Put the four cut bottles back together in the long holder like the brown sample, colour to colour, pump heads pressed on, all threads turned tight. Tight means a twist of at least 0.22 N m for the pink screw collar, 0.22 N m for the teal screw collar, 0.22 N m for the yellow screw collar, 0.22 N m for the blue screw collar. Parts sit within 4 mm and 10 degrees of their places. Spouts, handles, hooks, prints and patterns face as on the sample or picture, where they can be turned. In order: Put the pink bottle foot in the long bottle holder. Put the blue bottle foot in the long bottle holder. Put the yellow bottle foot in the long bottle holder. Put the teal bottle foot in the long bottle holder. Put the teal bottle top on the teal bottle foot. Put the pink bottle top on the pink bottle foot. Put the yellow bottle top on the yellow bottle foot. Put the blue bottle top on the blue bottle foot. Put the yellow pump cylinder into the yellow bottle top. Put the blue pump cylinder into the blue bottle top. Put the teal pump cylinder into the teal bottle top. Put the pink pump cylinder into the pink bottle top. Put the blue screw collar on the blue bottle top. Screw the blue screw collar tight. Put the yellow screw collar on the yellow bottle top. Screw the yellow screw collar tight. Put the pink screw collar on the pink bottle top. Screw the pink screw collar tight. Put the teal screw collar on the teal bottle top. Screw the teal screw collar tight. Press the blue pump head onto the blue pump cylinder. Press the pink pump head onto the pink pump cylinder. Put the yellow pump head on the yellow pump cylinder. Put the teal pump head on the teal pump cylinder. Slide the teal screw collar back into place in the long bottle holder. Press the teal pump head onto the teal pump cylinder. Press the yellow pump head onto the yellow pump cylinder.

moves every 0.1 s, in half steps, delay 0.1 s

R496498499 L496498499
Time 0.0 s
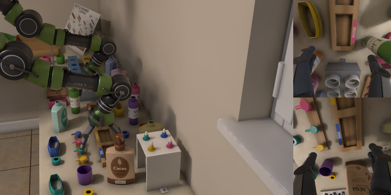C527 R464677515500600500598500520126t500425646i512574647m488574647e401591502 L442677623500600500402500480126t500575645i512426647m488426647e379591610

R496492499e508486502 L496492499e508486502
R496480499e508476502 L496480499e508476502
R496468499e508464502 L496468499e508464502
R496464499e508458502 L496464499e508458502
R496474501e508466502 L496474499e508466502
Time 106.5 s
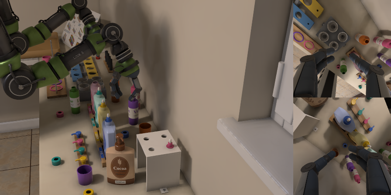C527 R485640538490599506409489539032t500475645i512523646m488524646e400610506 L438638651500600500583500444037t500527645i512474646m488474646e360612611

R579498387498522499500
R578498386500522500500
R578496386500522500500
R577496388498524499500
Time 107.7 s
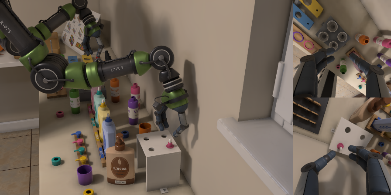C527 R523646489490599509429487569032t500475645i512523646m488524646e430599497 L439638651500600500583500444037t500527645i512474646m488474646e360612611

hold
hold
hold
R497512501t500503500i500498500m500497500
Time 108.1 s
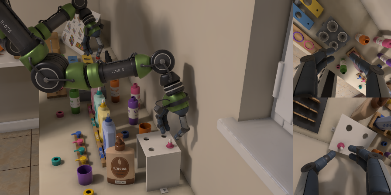C527 R524647489491599509429488569032t500475645i512523646m488524646e430599497 L438638651500600500583500444037t500527645i512474646m488474646e359612611

R497526501t500502500m500499500
R497542503m500498500
R497546501t500501500i500499500
R496542500t500505499i500497499m500496499
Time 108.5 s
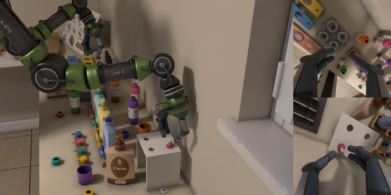C527 R524651490491599509429488569028t500477645i512522646m488522646e429599497 L439638651500600500583500444037t500527645i512474646m488474646e360612611

R496532500t500501500i500499500m500499500
R497520501t500503500i500497500m500497500
Rt500498501i500501501m500501501
hold
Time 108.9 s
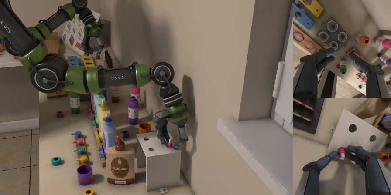C527 R524657490492599508429488569022t500480645i512520646m488520646e429599497 L438638651500600500583500444037t500527645i512474646m488474646e360612611

Rt500497501
Rt500496501
Rt500502501i500496500m500496500
Rt500503501i500495500m500495500
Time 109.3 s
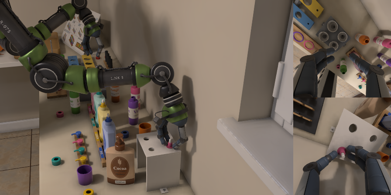C527 R524657490492599508429489569023t500480645i512520647m488520647e429599497 L438638651500600500583500444037t500527645i512474646m488474646e360612611

Rt500503501i500495500m500495500
R496504500t500504500i500495500m500495500
Rt500504500i500495500m500495500
Rt500504500i500495500m500495500
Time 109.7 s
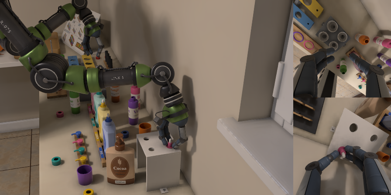C527 R524657490492599508429489569012t500485645i512514647m488514647e429599497 L439638651500600500583500444037t500527645i512474646m488474646e360612611

Rt500504501i500495500m500495500
Rt500499501i500495500m500495500
Ri500499500m500494500
Rt500501499i500498499m500499499
Rt500505498i500496498m500498498
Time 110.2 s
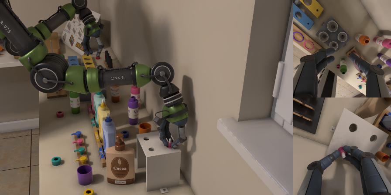C527 R524657490492599508429488569006t500486645i512511647m488508647e429599497 L438638651500600500583500444037t500527645i512474646m488474646e360612611

Rt500508498i500494498m500497498
Rt500509497i500493497m500494498
Rm500494498
Ri500493497
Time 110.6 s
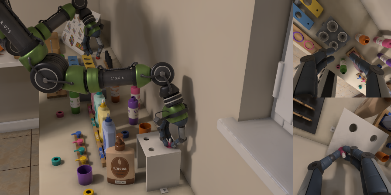C527 R524658490492599508429488569004t500489645i512510647m488508646e429599497 L439638651500600500583500444037t500527645i512474646m488474646e360612611

hold
hold
hold
R496498500
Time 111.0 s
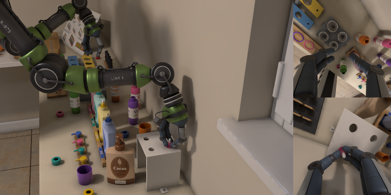C527 R524658490492599508429488569003t500489645i512510646m488508646e429599497 L438638651500600500583500444037t500527645i512474646m488474646e360612611

R496478500
R496452500
R498418499
R498392499
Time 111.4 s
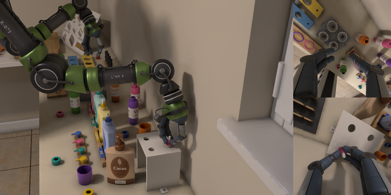C527 R524651490492599509429488569003t500489645i512510646m488507646e429599497 L439638651500600500583500444037t500527645i512474646m488474646e360612611

R498374499
R497366503
R491368512499496502500
R481376527499492502500
